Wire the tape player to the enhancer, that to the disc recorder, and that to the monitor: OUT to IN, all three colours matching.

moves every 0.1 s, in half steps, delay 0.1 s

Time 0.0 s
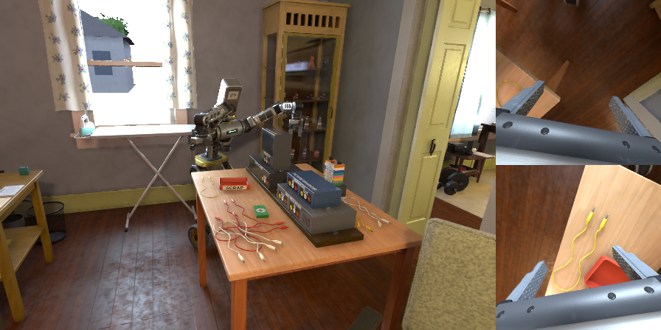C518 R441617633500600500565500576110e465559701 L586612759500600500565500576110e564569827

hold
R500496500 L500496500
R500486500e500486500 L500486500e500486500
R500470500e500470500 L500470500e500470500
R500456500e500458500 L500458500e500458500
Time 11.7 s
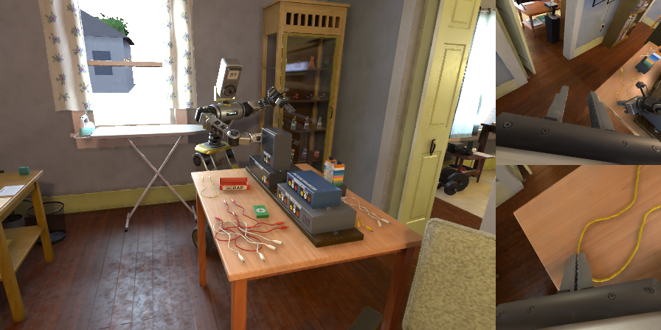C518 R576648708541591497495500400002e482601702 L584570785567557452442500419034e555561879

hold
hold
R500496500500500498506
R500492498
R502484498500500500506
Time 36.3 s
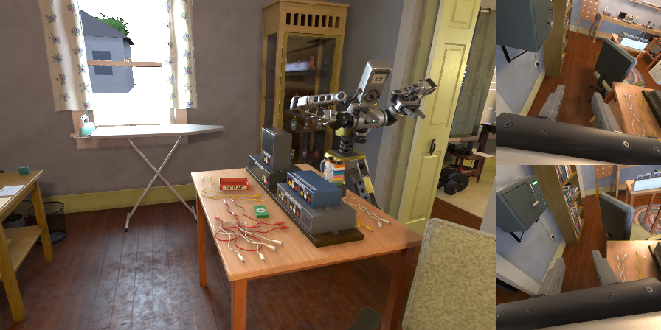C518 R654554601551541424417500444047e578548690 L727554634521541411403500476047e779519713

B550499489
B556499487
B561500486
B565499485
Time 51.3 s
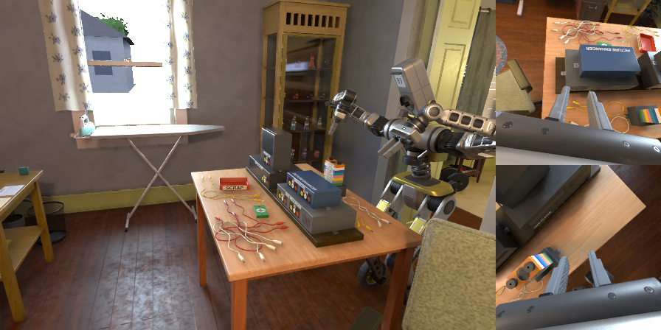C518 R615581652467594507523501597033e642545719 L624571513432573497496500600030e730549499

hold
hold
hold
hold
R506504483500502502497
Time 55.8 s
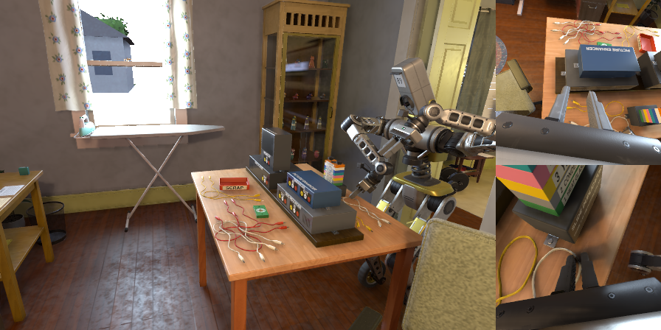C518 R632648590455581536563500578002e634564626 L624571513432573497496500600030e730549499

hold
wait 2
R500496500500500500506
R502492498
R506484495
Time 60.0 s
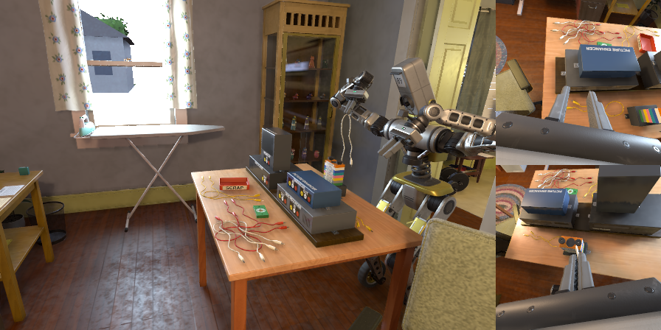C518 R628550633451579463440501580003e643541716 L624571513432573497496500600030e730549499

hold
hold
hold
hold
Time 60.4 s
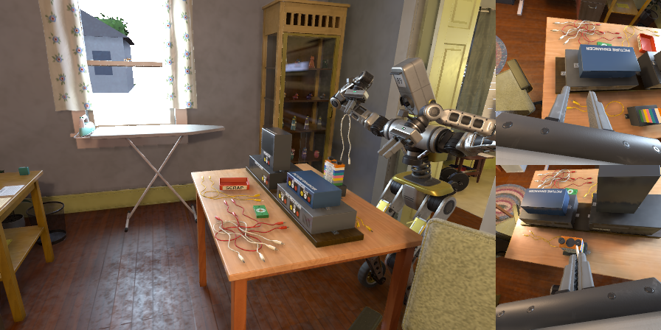C518 R628550633451579463440501580003e643541716 L624571513432573497496500600030e730549499

hold
hold
hold
hold
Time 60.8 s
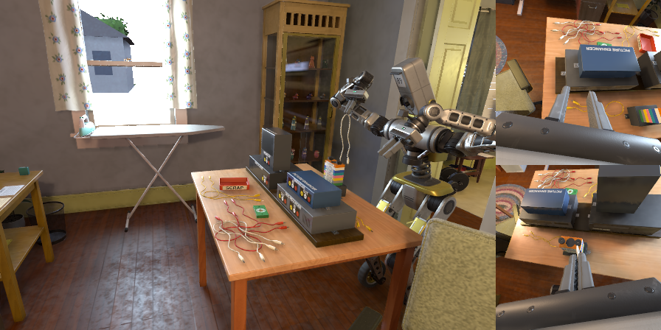C518 R628550633451579463440501580003e642541716 L624571513432573497496500600030e730549499

hold
hold
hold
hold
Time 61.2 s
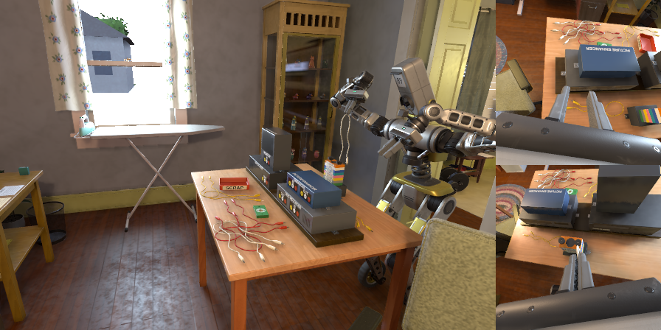C518 R628550633451579463440501580003e642541716 L624571513432573497496500600030e730549499

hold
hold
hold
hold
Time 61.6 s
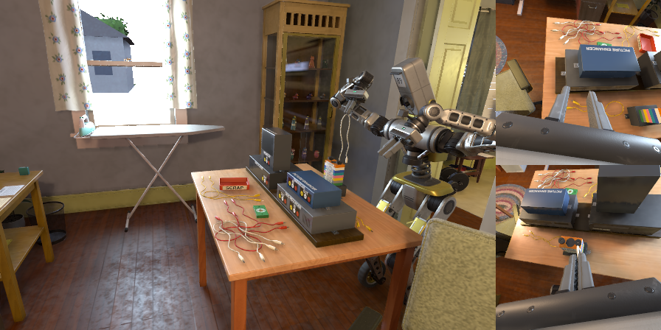C518 R628550633451579463440501580003e642541716 L624571513432573497496500600030e730549499

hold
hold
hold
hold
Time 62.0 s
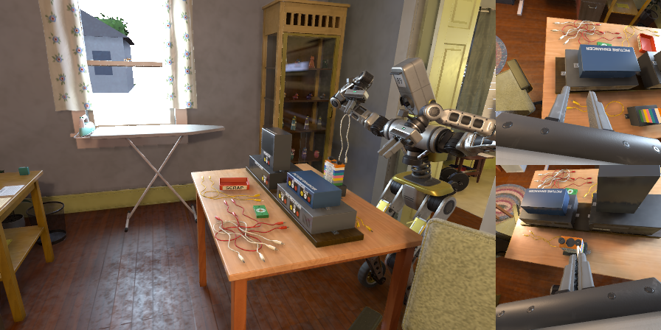C518 R628550633451579463440501580003e642541716 L624571513432573497496500600030e730549499

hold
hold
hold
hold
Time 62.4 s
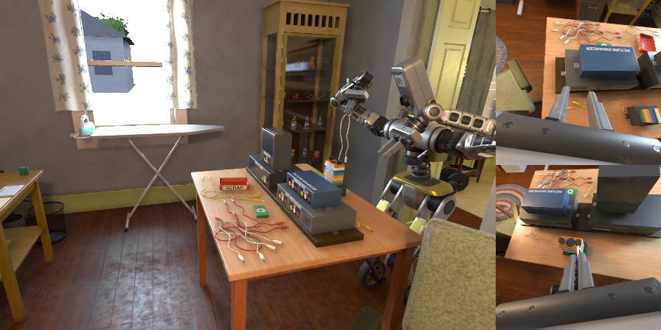C518 R628550633451579463440501580003e642541716 L624571513432573497496500600030e730549499

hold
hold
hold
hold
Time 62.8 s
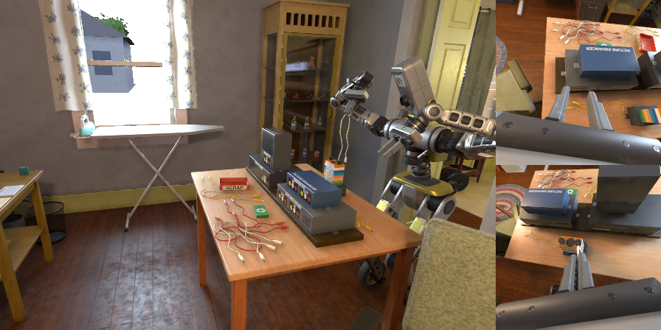C518 R628550633451579463440501580003e642541716 L624571513432573497496500600030e730549499

L497512514498508498500
L497524532498516498500
L496540557500528496500
L495554575500536496500
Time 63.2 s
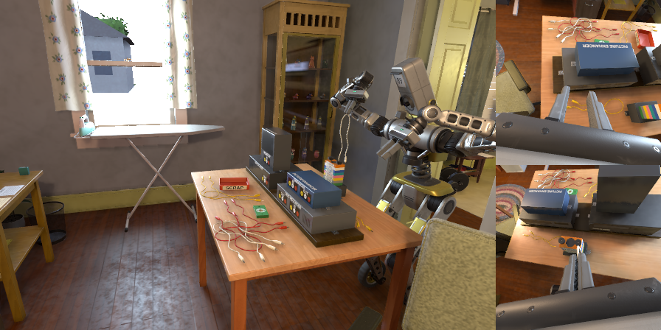C518 R628550633451579463440501580003e643541716 L624574516432573501501501600030e730549499

L494564585500542496500
L495566589500546496500
L495564591500546496500e462512504
L495566591500546496500e456512506
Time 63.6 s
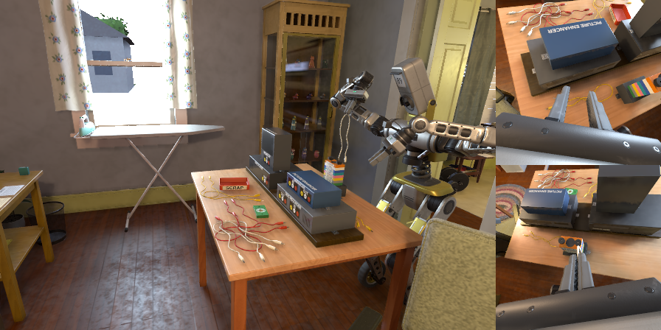C518 R628550633451579463440501580003e642541716 L623586533438576520531501595030e725553499

L495566589498546496500e451516509
L494566585498544496500
L496568579498542496500
L495570573498538496500
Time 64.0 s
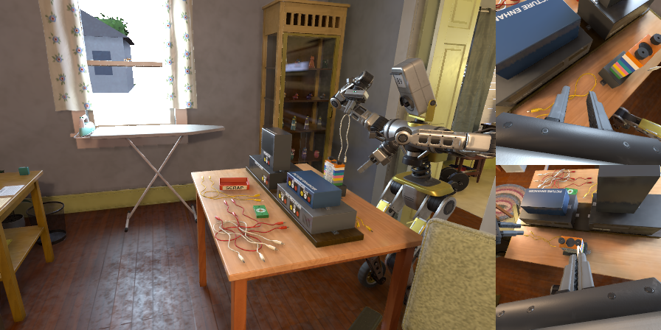C518 R628550633451579463440501580003e643541716 L622601552450578538560501580030e714556500

L494572565498536496500
L491572555498532498500
L491574547498528498500
L490574543498526498500
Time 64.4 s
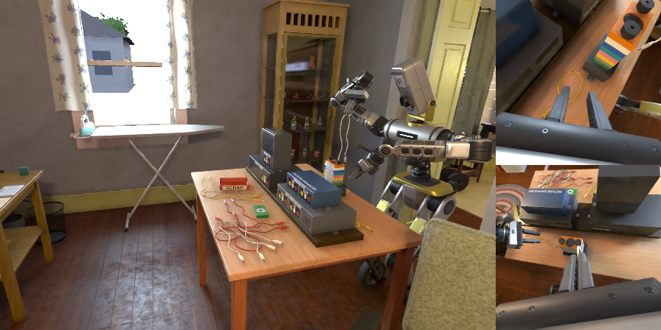C518 R628550633451579463440501580003e643541716 L620618568465580549581500559030e700566505

L490572537498524498500e458532524
L491568531498520498500
L492556523498516500500
L494540517500512500500
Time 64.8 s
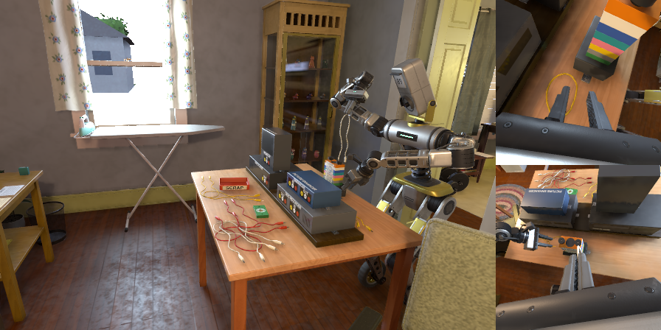C518 R628550633451579463440501580003e643541716 L618631575473581552589500546030e693571509

L497520508
hold
hold
hold
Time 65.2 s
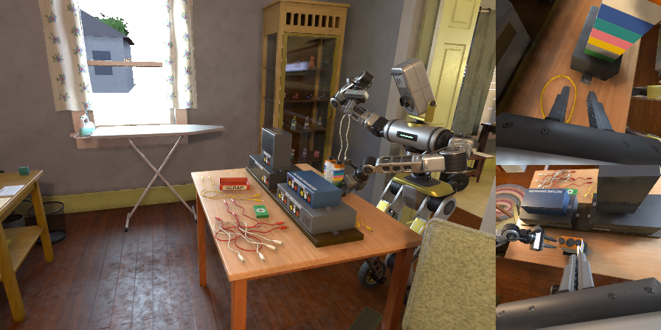C518 R628550633451579463440501580003e643541716 L617637577476581554591500541030e690575511

L500516500498500500490
L500532500
L500542502500500500500
L500538500
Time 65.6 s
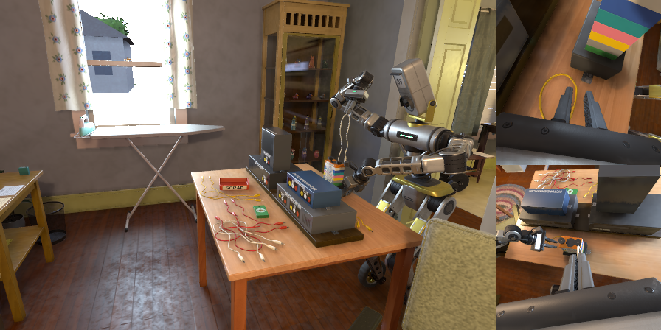C518 R628550633451579463440501580003e643541716 L617640577476581553591500541020e690576512

L500534500
L500524500
L500514500
hold
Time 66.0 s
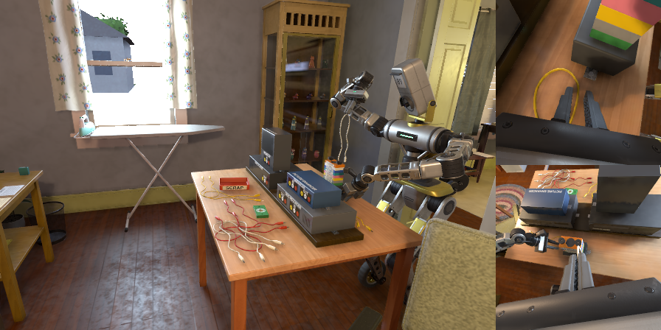C518 R628550633451579463440501580003e643541716 L617648577476581553591500541020e689581512

hold
L500500500500500500480
hold
hold
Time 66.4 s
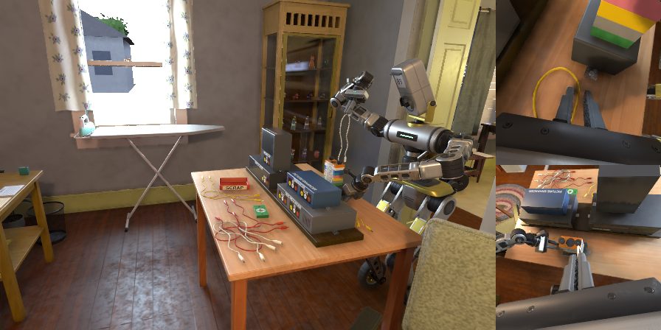C518 R628550633451579463440501580003e643541716 L617648577476581553591500541003e689581512

hold
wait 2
R504498502502500498500 L500498498
R508498501 L502492498
R510498501504502496500 L501484494500498500500
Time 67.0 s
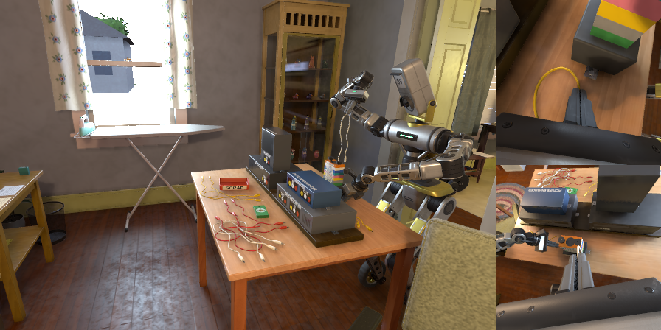C518 R628550634452580464440501580003e643541716 L617647577476581553591500541000e689581512

R514498503505504493500 L503476492500496500500
R516496502507504491500 L505464487500494500500
R516496502505502491500 L509454485500492500500
R516496502505502491500 L508444481500490502500
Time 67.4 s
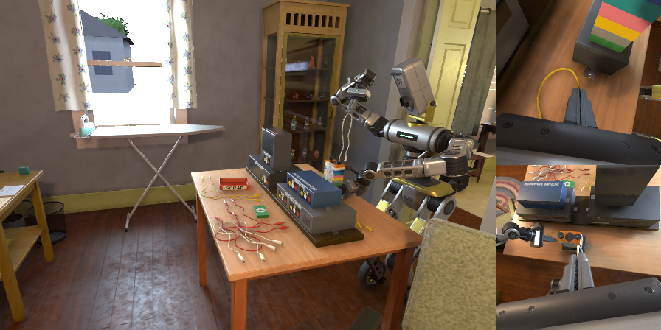C518 R631549634455583468442500582003e642539714 L618641575474581552590500544000e691578510

R516496502505502493500 L508436479502486502500
R516496502505502493500 L510424475502482500500
R516496502505504491500 L511416471502478500500e538446480
R512498503 L511406471502472502500
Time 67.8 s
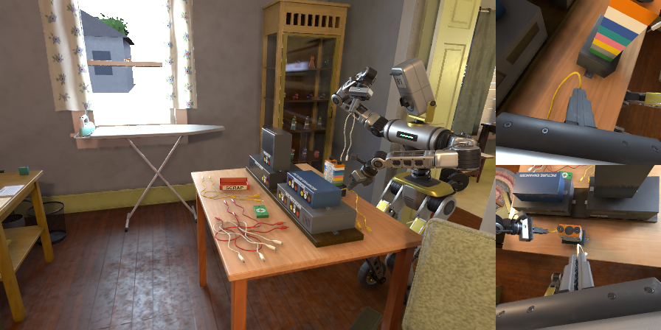C518 R635549635459587472444500583003e642537712 L620626570468580550584500554000e698570506

R508498501504502496500 L509400469502466504500
R504500502 L509398471502462504500
L507396473504458504500
L506396477504454504500
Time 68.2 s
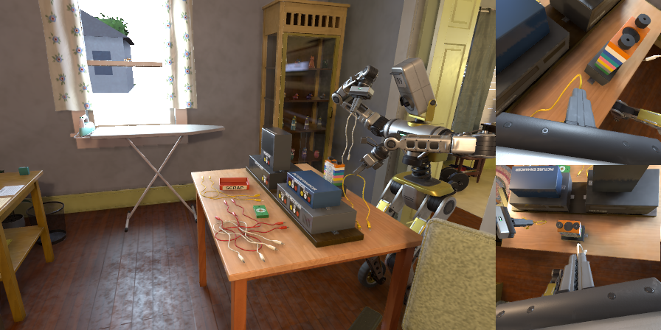C518 R636548635461588474445500583003e642535710 L622605563454578541568501574000e708558503

L506396481502450504500e535434509
L505398487502448504500e526428520
L504400496502444504500
L502402504503442506500
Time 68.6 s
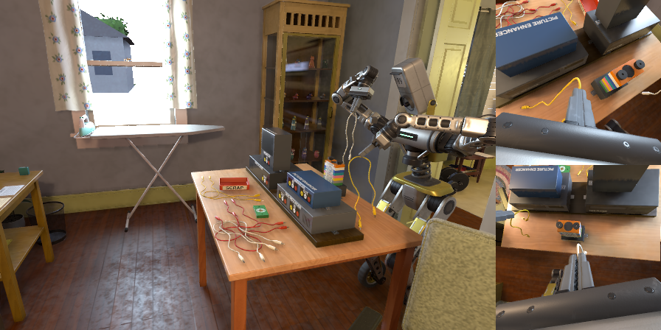C518 R636548635461588474445500583003e642535711 L624583560439576523536501593000e715545504

L503404510503442506500
L502412516501444506500
L500420520500446504500
L500432524500452504500e485432570
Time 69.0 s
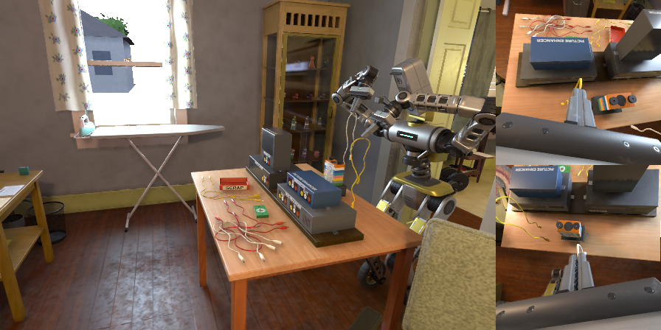C518 R636548635461588474445500583003e642535710 L624563562432573496495501600000e715529514

L502442524500458504500
L502452522500464504500
L500460522500470502500
R500500500 L500470518498476502500
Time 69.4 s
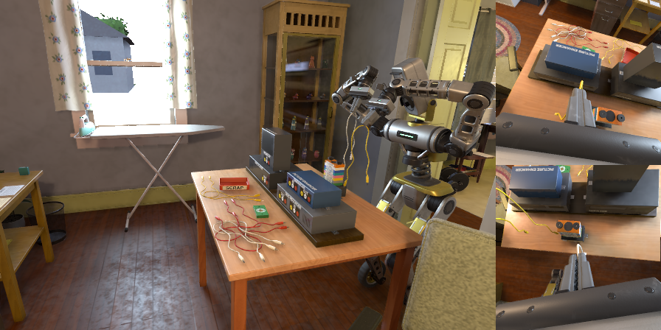C518 R636548635461588474445500583003e642535711 L625551567434571476466500594000e712517528

L499478514498482502500
L501486508500490502500
L500492504500494500500
hold
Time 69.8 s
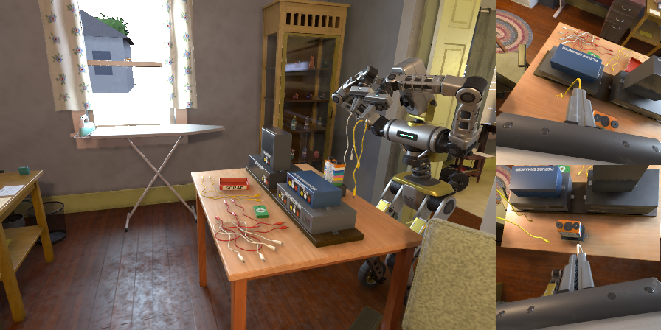C518 R636548635461588474445500583003e642535711 L625547570437570468455500590000e710513535

hold
hold
L500500500
hold
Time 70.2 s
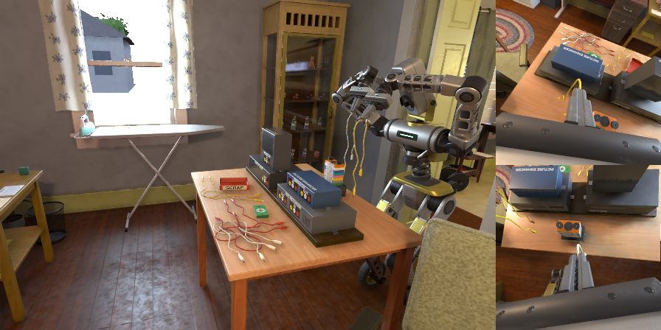C518 R636548635461588474445500583003e642535711 L625547570437570467455501589000e709513536

hold
hold
hold
hold
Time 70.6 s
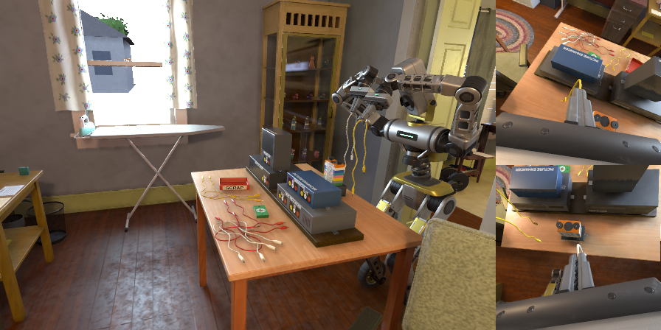C518 R636548635461588474445500583003e642535711 L625547570437570467455501589000e709513536

hold
hold
hold
hold
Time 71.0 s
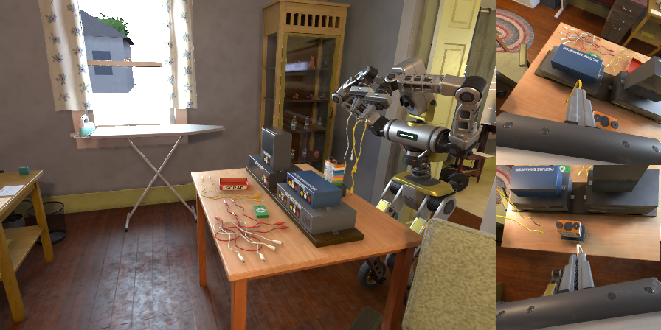C518 R636548635461588474445500583003e642535711 L625547570437570467455501589000e709513536

hold
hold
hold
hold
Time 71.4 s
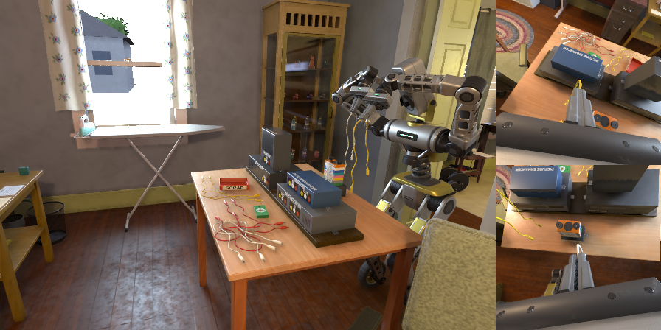C518 R636548635461588474445500583003e642535711 L625547570437570467455501589000e709513536

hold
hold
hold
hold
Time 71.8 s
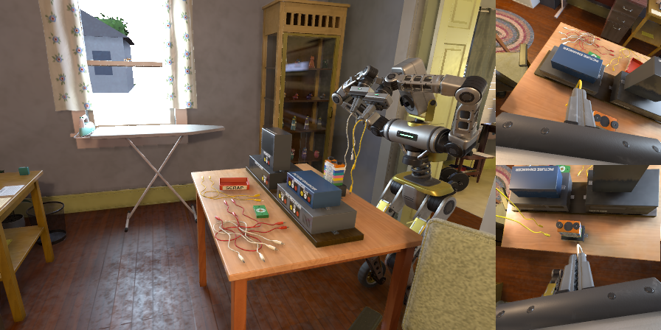C518 R636548635461588474445500583003e642535711 L625547570437570467455501589000e709513536

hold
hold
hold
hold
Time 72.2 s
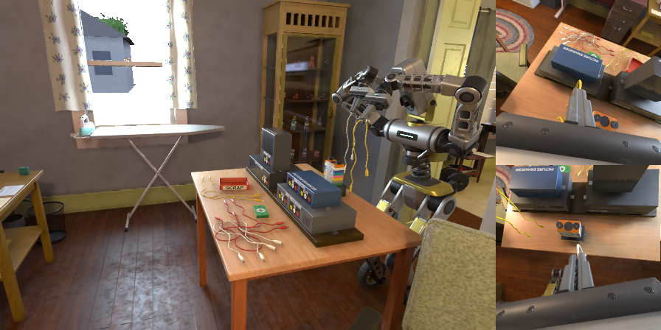C518 R636548635461588474445500583003e642535711 L625547570437570467455501589000e709513536

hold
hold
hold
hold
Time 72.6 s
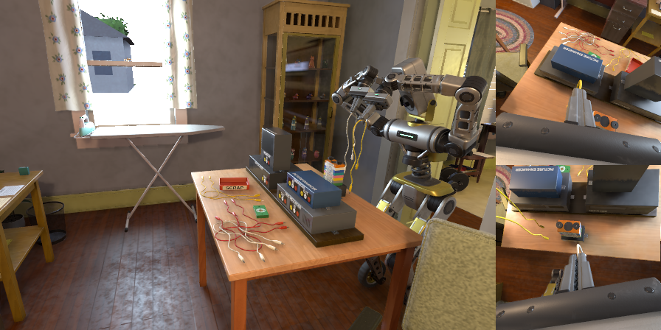C518 R636548635461588474445500583003e642535711 L625547570437570467455501589000e709513536

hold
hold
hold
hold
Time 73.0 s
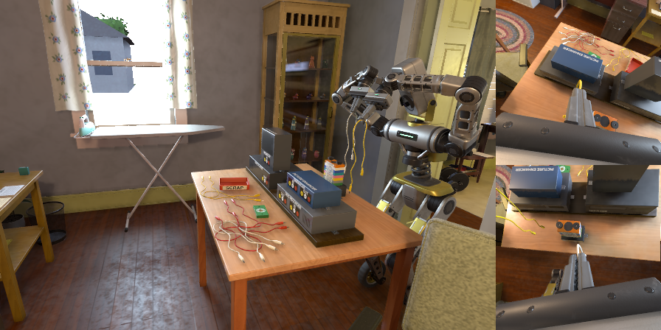C518 R636548635461588474445500583003e642535711 L625547570437570467455501589000e709513536

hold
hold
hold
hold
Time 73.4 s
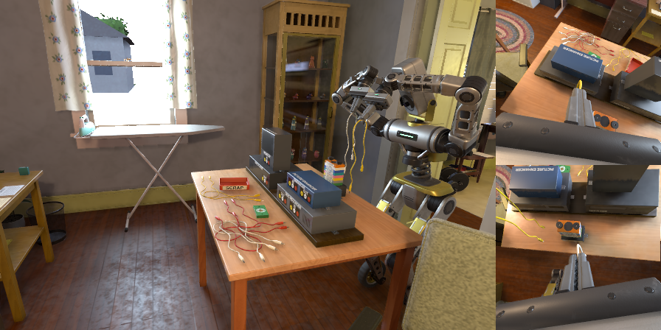C518 R636548635461588474445500583003e642535711 L625547570437570467455501589000e709513536

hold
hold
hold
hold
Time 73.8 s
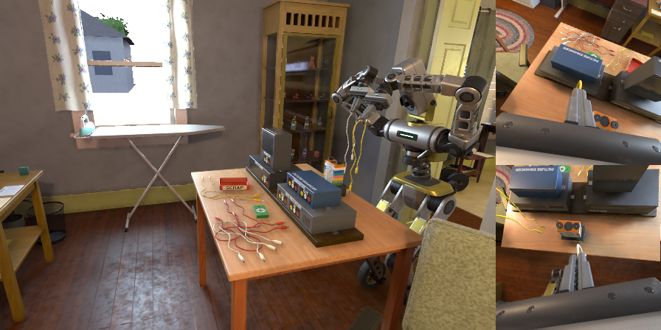C518 R636548635461588474445500583003e642535711 L625547570437570467455501589000e709513536

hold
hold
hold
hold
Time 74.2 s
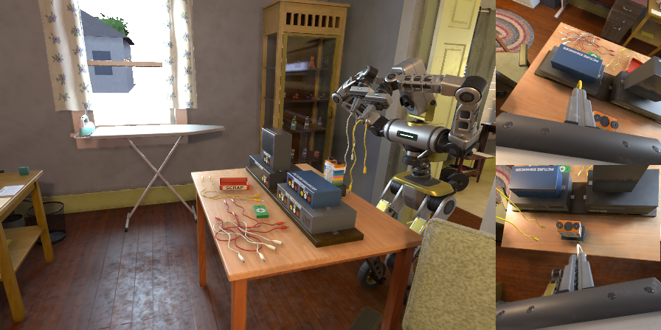C518 R636548635461588474445500583003e642535711 L625547570437570467455501589000e709513536

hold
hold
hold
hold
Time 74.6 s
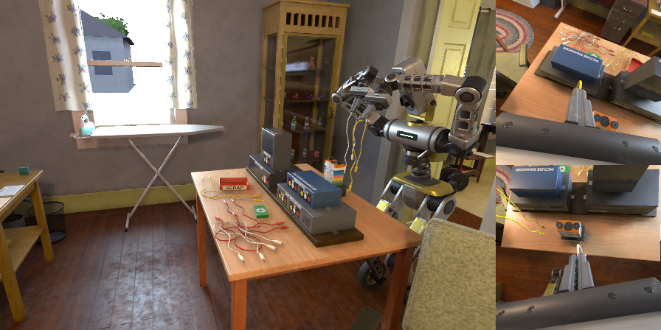C518 R636548635461588474445500583003e642535711 L625547570437570467455501589000e709513536

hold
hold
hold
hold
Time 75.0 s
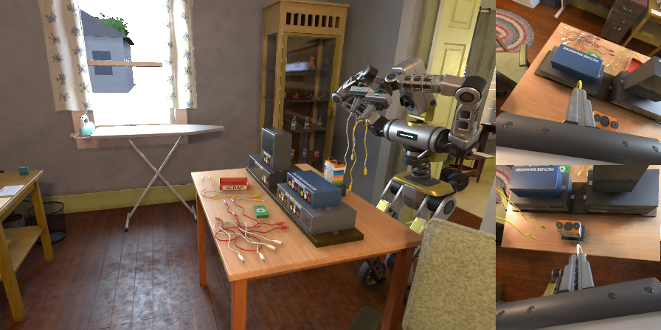C518 R636548635461588474445500583003e642535711 L625547570437570467455501589000e709513536

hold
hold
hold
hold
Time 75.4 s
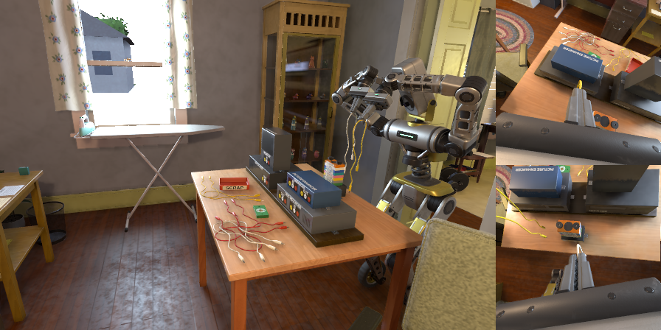C518 R636548635461588474445500583003e642535711 L625547570437570467455501589000e709513536

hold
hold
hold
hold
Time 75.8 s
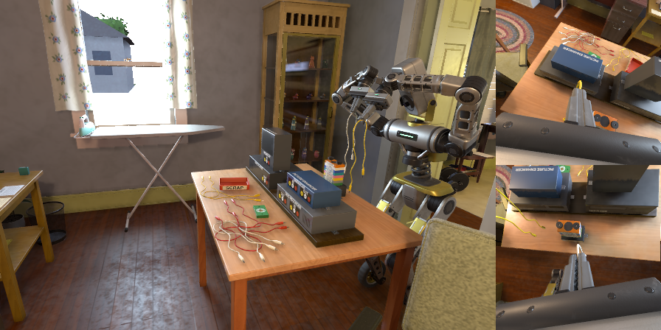C518 R636548635461588474445500583003e642535711 L625547570437570467455501589000e709513536

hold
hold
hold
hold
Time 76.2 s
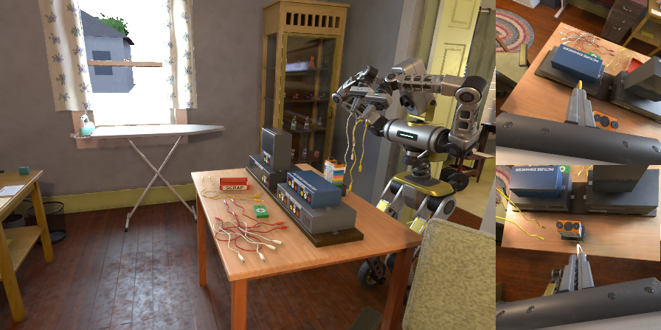C518 R636548635461588474445500583003e642535711 L625547570437570467455501589000e709513536

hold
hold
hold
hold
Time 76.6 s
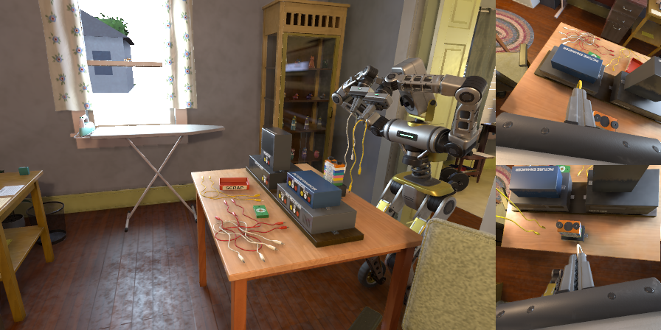C518 R636548635461588474445500583003e642535711 L625547570437570467455501589000e709513536

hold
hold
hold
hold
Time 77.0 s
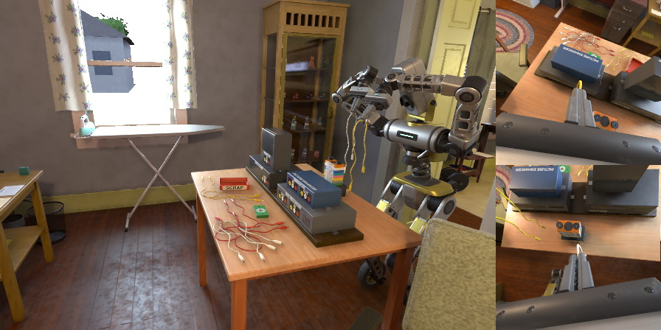C518 R636548635461588474445500583003e642535711 L625547570437570467455501589000e709513536

B500500502
B500500507
B499500514
L500500500 B499500522
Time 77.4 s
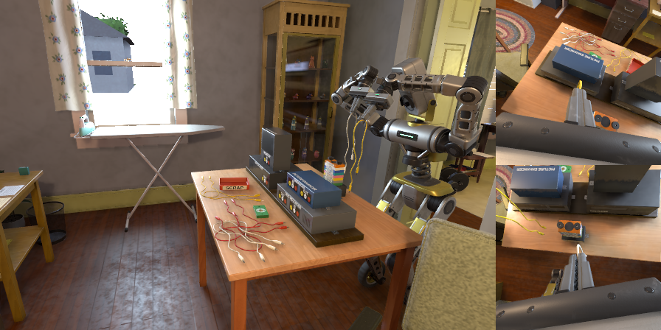C518 R636548633462588473443500582003e641535709 L626547568438571466453501588000e711513536

B498500530
B498500538
R500500498 L502500498 B498500545
B497500551
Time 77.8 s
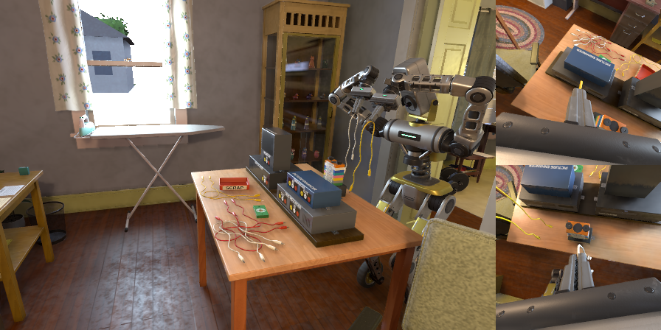C518 R636548625464588470436500577003e636535703 L632547560441570461445501584000e718513535

B497500557
B497500562
B497500567
R500500498500498500500 B496500572
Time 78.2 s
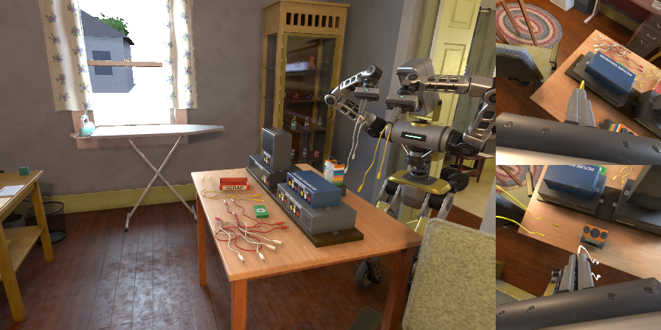C518 R639548610470588464424500565003e625535687 L646547545449570451432501573000e735513536

B496499576
B496499579
L500500500 B496500582
B495500584
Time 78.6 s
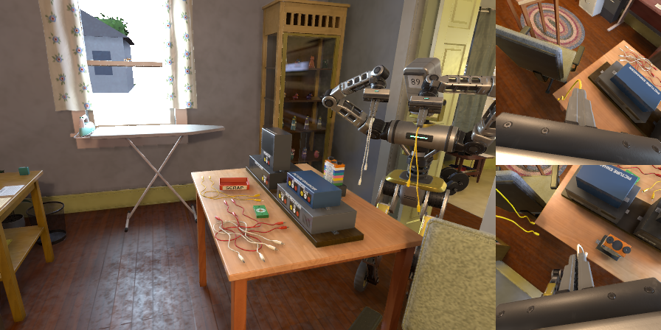C518 R646548591479588458411500545003e615535664 L668547529461570441417501556000e756513541

B495500585
L500498502500498500500 B495500585
L500500500 B496499585
B496499584
